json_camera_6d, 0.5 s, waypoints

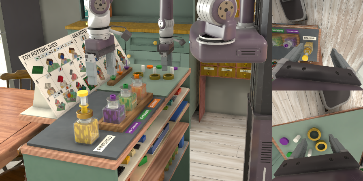R 158 -126 1961, 5 94 35, -36 34 -87, 74. L -106 -46 1192, 3 93 36, -48 33 -81, 94. Base. Camera 1534, -4 -93 -36
{"right": {"position": [0.158, -0.126, 1.961], "rotation": [0.932, 0.083, -0.354, -0.360, 0.342, -0.868], "gripper": 0.074}, "left": {"position": [-0.106, -0.046, 1.192], "rotation": [0.877, 0.144, -0.458, -0.479, 0.331, -0.813], "gripper": 0.094}, "base": [0.000, 0.000, 0.000]}

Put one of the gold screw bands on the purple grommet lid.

{"right": {"position": [0.166, -0.118, 1.980], "rotation": [0.935, 0.084, -0.344, -0.350, 0.354, -0.867], "gripper": 0.074}, "left": {"position": [-0.106, -0.046, 1.192], "rotation": [0.878, 0.141, -0.457, -0.477, 0.328, -0.816], "gripper": 0.094}, "base": [0.000, 0.000, 0.000]}
